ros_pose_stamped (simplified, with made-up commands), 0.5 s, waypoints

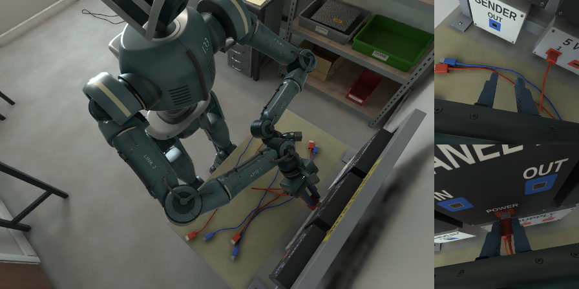R 572 12 182, 69 0 -73, 0 -100 0, 20. L 465 114 103, 67 18 -72, 26 -97 0, 30. Base. Camera 542 -296 945, -37 30 -88, 74 67 -8
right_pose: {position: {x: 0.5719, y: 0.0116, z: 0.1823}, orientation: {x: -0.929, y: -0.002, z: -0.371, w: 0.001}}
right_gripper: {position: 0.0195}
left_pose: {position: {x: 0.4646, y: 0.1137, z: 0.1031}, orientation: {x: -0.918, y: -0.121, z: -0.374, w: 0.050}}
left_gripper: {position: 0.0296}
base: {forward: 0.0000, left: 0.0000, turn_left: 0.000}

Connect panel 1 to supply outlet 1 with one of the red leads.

right_pose: {position: {x: 0.5961, y: 0.0111, z: 0.1845}, orientation: {x: -0.924, y: -0.002, z: -0.383, w: 0.005}}
right_gripper: {position: 0.0097}
left_pose: {position: {x: 0.4644, y: 0.1134, z: 0.1033}, orientation: {x: -0.918, y: -0.120, z: -0.374, w: 0.050}}
base: {forward: -0.0001, left: 0.0000, turn_left: 0.000}
